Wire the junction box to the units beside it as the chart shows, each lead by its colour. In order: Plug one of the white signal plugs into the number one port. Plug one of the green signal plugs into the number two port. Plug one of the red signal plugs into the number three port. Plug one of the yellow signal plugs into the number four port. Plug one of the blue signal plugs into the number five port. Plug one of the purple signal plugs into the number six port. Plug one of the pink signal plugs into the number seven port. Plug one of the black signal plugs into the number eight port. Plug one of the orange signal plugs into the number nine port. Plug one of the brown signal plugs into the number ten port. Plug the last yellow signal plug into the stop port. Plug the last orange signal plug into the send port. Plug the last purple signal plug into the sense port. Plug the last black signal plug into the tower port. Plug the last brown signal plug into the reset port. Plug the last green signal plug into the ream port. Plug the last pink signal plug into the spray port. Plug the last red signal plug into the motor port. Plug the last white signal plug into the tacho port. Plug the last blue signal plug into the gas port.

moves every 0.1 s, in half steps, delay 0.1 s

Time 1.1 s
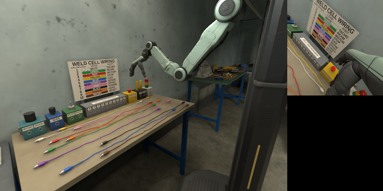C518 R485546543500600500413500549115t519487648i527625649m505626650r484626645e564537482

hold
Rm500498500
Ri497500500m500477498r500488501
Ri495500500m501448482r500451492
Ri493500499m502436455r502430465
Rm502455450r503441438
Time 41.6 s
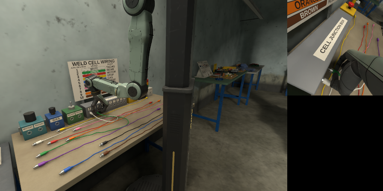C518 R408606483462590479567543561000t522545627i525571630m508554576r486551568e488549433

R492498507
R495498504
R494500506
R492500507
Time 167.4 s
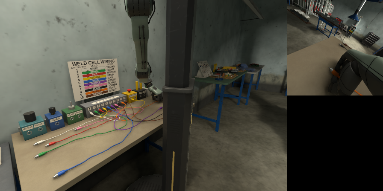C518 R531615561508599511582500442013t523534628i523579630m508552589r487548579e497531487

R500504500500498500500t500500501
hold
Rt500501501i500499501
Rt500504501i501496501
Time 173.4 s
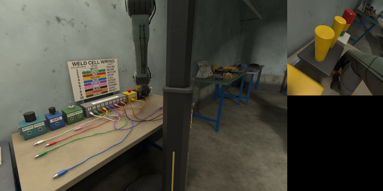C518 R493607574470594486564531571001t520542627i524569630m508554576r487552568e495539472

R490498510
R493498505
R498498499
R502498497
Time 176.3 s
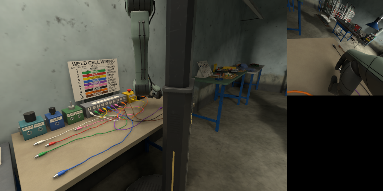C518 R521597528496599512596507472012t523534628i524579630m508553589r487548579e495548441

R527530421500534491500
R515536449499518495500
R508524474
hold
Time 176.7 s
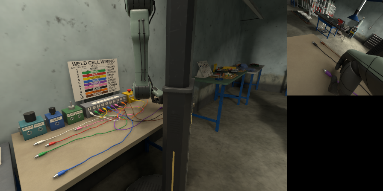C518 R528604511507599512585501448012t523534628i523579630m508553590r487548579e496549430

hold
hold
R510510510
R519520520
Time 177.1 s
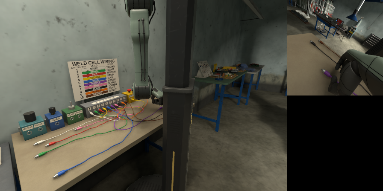C518 R528604511507599512585501447012t523534628i524579630m508553590r487548579e496549430

R517530519501498498500
R510540510
R506540506
R502532501
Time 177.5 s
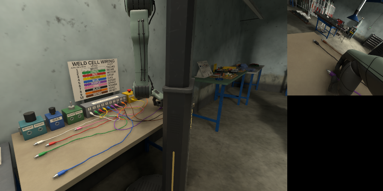C518 R531611514507599512586500448012t523534628i524579630m508553590r487548579e496549434

R500518500
hold
hold
Rt500503501i500497501
Rt500504501i500496501
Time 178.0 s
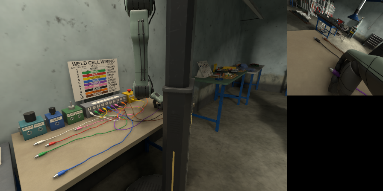C518 R531615514508599512585500448012t523534628i524578630m508553590r487548579e496549434

Ri500495500
Rt500503500i501495500
Ri501495500
Ri501496500
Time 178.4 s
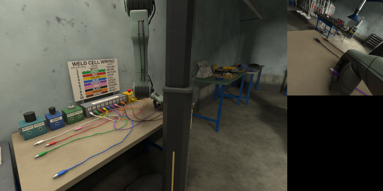C518 R531615515508599512585500448005t523539628i524573630m508553590r487548579e496549434

Rt499502500i500496500
Rt500500499i500498499
Rt501507497i501493496m500500497r500500497
Rt502513494i503488493m500499496r500500496
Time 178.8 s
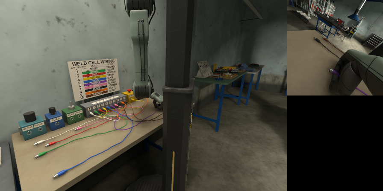C518 R531615515508599512585500448003t522539628i524570630m508553589r487548579e496549434

Rt502514494i503487493
Rt502515494i502486494m500500496r500500497
Ri501486493m500500496r500500497
Rm500500496r500500497
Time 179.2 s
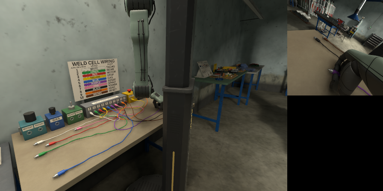C518 R531615515508599512586500448000t522541627i527568629m508552584r487548575e496549434

Rm500500496r500501497
Rm500500496r500501497
R500500500
R501478503t505514493m500501497r500501497
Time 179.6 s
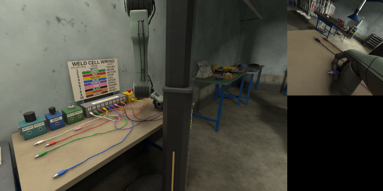C518 R531615514508599512586500448000t520542627i534565629m508552579r487549571e496549434

R498450508499498502500
R492426530500484504500t506511495i492491494m500501498r500501498
R486416552502468508500t507511495i493490494m500501498r500502499
R481430570500456512500t507513494i496488492m500501499
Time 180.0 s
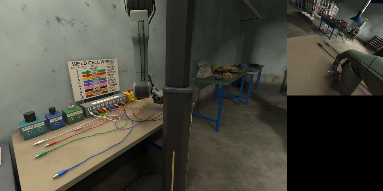C518 R530603519504599513590502456000t521542627i528568630m508553576r487551568e496549435

R478450584499448513500t505515493i502486493
R476470595501446514500i501486492
R474486598500444516500
R471500599497444514500i497485490
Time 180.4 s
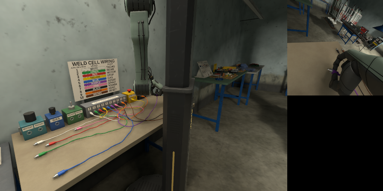C518 R524593538488599511599512493000t524542627i530568630m508554575r487552568e496548443

R471508599497446514500
R471518596497446514500
R471528596495446513500
R469536591494454510500
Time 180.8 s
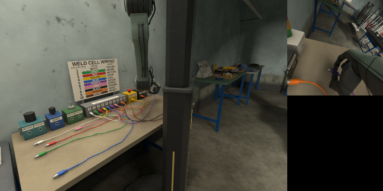C518 R517596559476597498591523534000t524542627i529568630m508554575r487552568e498545458

R467542582496462507500
R468542569499474506500
R470538552
R479526529
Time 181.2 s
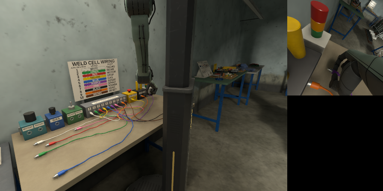C518 R510604576472595487579530554000t524542627i529568630m508554575r487552568e499538475

hold
R497502501
Rt504510496i498489494r500500499
R500502500t502506498i497493496m500500499
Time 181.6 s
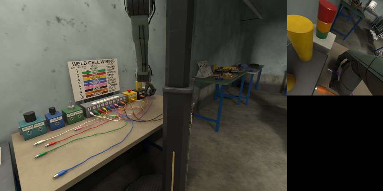C518 R507607578472595488579529554000t524542627i529568630m508554575r487552568e498536479

Rt502506498i498494497
hold
R500500500500498500500i501495497m500500501
R497500501
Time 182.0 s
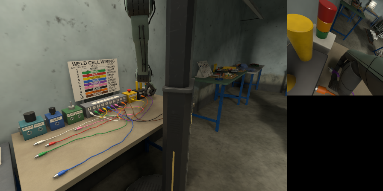C518 R507607578472595489579529554002t525540628i525569630m508554575r487552567e498536479

hold
R499500502
hold
hold
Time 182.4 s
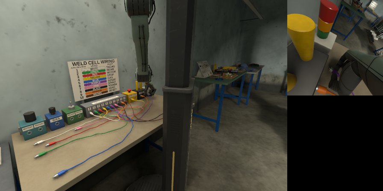C518 R507607578472595488578529555002t525541628i525569630m508554576r487552567e498536479

hold
R494498506506472506500
R490496513511446513500t500506497i501494497r500500501
R490496513509454512500t500507497i501493497
R490498510506480506500t500509496i502491495
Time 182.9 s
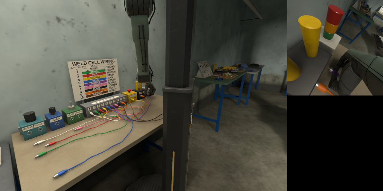C518 R506607580470594486561530573002t525541628i524569630m508554576r487552567e500536478

R490500510t501510495i502490494
R491502508t500506498i501494497r500500499
R494500506500504500500
R495498504499510497500
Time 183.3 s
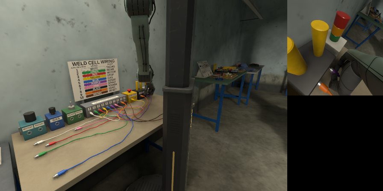C518 R504607582470594486557530576001t524541628i524569630m508554576r487552567e500536479

R493496505498518496500t501508496i501492496
R490496506496522495500t502510495i502490495r500500501
R491498504496518495500t502511494i502489494
Rt503513494i503488493
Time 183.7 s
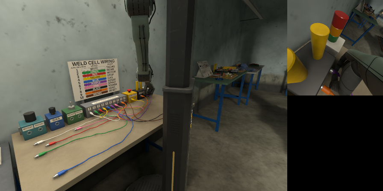C518 R503606582470595488568530567001t523541628i524569630m508554576r487552567e498535481

Rt503514493i503486492
Rt503514493
R495498504i501485491
R493498505t503514494
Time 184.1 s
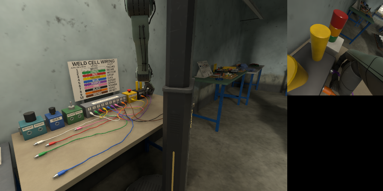C518 R503606582471595488569530565001t523542627i526569630m508554576r487552568e498535481

R488498509499506497500
R482496511498512496500i496484490
R477494512
R479494513
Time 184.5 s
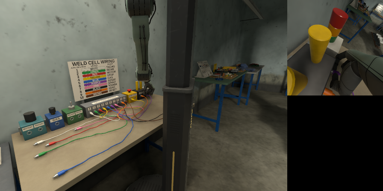C518 R503607583471595488573530561000t521543627i530568630m508554576r487552568e497534483

R484498512t508514494i503486493
hold
hold
hold
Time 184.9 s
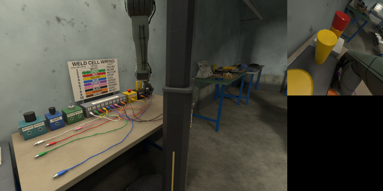C518 R501606584471595488574530561000t520542627i525569630m508554576r487552568e497533484

R495498501
R499500497
R502500497502492501500
R505500496502484504500
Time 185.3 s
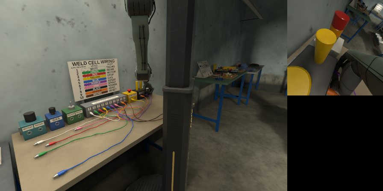C518 R502606584471595488573530561000t522542628i525569630m508554576r487552568e497534483

R505500496501488503500
R505500496500496500500
hold
hold
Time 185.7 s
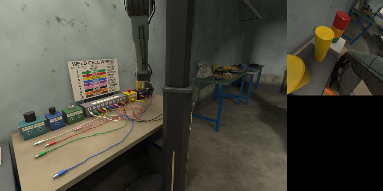C518 R502606583471595487568530567001t524542628i525569630m508554576r487552568e498535481

R501500498t502507497i501492496
Rt499500500i500499500
R500500500t500499500i500501500
R497500501
